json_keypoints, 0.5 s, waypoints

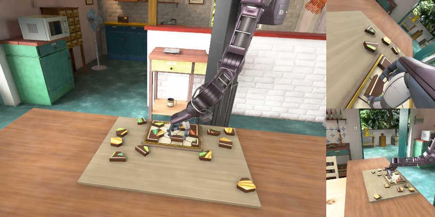R 55 -557 47, 0 0 -100, -77 -64 0, 25, tips 13 14 104, 12 65 105, 5 38 53, -8 36 47, -18 36 42. Base. Camera 445 -1028 497, -62 62 -48, 69 72 4
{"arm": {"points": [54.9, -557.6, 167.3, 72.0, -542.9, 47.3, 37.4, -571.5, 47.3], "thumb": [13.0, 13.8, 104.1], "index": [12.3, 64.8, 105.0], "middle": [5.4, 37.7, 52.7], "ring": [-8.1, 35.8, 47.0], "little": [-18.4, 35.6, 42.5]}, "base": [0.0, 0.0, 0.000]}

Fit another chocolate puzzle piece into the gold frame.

{"arm": {"points": [55.9, -559.3, 153.8, 67.1, -549.7, 33.8, 44.4, -568.4, 33.8], "thumb": [14.2, 25.8, 102.1], "index": [13.5, 53.1, 103.2], "middle": [5.4, 37.7, 52.6], "ring": [-8.2, 35.9, 46.8], "little": [-18.1, 35.6, 42.4]}, "base": [-0.1, -0.1, 0.000]}
